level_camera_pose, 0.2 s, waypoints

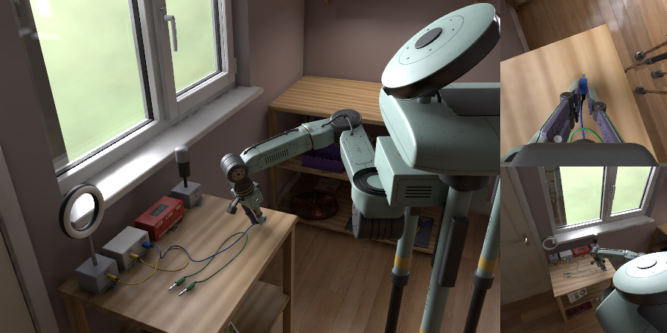R -2 867 1267, 27 93 26, 69 0 -72, 11. Base. Camera 1664, -2 47 88, 100 3 0
R500717567527593526569500428011 B500500500

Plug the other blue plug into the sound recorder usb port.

R497709566521593531574506433000
